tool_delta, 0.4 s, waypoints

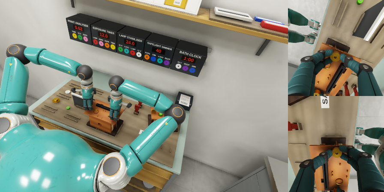R -68 672 540, 1 100 0, -28 0 -96, 16, tips 0 -17 145, 12 15 145, -12 17 146. L -227 672 596, 0 100 0, -3 0 100, 16, tips 0 17 145, 12 -16 146, -12 -16 146. Base. Camera 823, 9 68 73, 99 -13 0

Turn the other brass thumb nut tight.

R500500500500499595486t500511496i500493498m500490497 L498499500500500598486t500491497i500507498m500506498 B500500500
